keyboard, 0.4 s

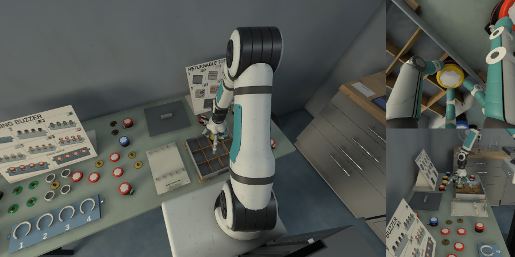R 121 831 543, -1 100 4, 97 0 23, 51, tips 0 -33 147, 104 -34 137, 20 27 147, -19 27 147, -106 -34 135. Base. Camera 1687, 0 82 58, 100 0 0

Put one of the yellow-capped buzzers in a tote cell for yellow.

> f5 z3 thumb 0 -4 1 index -4 1 3 middle 1 2 1 ring -1 4 1
